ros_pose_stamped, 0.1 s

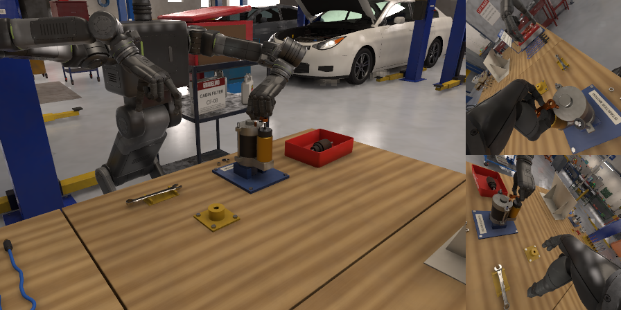R 403 -246 1082, 0 0 -100, 87 50 0, 92, tips 15 -7 124, 24 100 125, 6 100 125, -10 40 66, -22 39 59. L 512 40 1002, 0 -3 -100, 11 99 -3, 2, tips 18 -34 106, 18 -57 108, 6 -45 64, -10 -42 57, -22 -42 52. Base. Camera 1147 -740 1312, -64 66 -39, 72 69 -2
right_pose: {position: {x: 0.4029, y: -0.2462, z: 1.0818}, orientation: {x: -0.499, y: -0.867, z: -0.001, w: 0.000}}
right_gripper: {position: 0.0921}
right_thumb: {thumb_x: 0.0154, thumb_y: -0.0071, thumb_z: 0.1244}
right_index: {index_x: 0.0238, index_y: 0.1000, index_z: 0.1254}
right_middle: {middle_x: 0.0064, middle_y: 0.1000, middle_z: 0.1253}
right_ring: {ring_x: -0.0101, ring_y: 0.0401, ring_z: 0.0657}
right_little: {little_x: -0.0217, little_y: 0.0387, little_z: 0.0595}
left_pose: {position: {x: 0.5122, y: 0.0396, z: 1.0016}, orientation: {x: 0.057, y: 0.998, z: -0.016, w: 0.003}}
left_gripper: {position: 0.0018}
left_thumb: {thumb_x: 0.0177, thumb_y: -0.0342, thumb_z: 0.1060}
left_index: {index_x: 0.0184, index_y: -0.0573, index_z: 0.1079}
left_middle: {middle_x: 0.0065, middle_y: -0.0445, middle_z: 0.0639}
left_ring: {ring_x: -0.0104, ring_y: -0.0422, ring_z: 0.0572}
left_little: {little_x: -0.0218, little_y: -0.0416, little_z: 0.0519}
base: {forward: 0.0000, left: 0.0000, turn_left: 0.000}

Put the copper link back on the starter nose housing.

right_pose: {position: {x: 0.4026, y: -0.2461, z: 1.0819}, orientation: {x: -0.499, y: -0.867, z: -0.001, w: 0.000}}
right_thumb: {thumb_x: 0.0155, thumb_y: -0.0074, thumb_z: 0.1245}
right_index: {index_x: 0.0237, index_y: 0.1000, index_z: 0.1254}
right_middle: {middle_x: 0.0063, middle_y: 0.1002, middle_z: 0.1253}
right_ring: {ring_x: -0.0102, ring_y: 0.0403, ring_z: 0.0654}
right_little: {little_x: -0.0215, little_y: 0.0387, little_z: 0.0595}
left_pose: {position: {x: 0.5121, y: 0.0396, z: 0.9979}, orientation: {x: 0.049, y: 0.998, z: -0.027, w: 0.003}}
left_gripper: {position: 0.0000}
left_thumb: {thumb_x: 0.0182, thumb_y: -0.0372, thumb_z: 0.1043}
left_index: {index_x: 0.0194, index_y: -0.0539, index_z: 0.1064}
left_middle: {middle_x: 0.0065, middle_y: -0.0446, middle_z: 0.0639}
left_ring: {ring_x: -0.0106, ring_y: -0.0425, ring_z: 0.0571}
left_little: {little_x: -0.0214, little_y: -0.0416, little_z: 0.0518}
base: {forward: -0.0001, left: 0.0000, turn_left: 0.000}
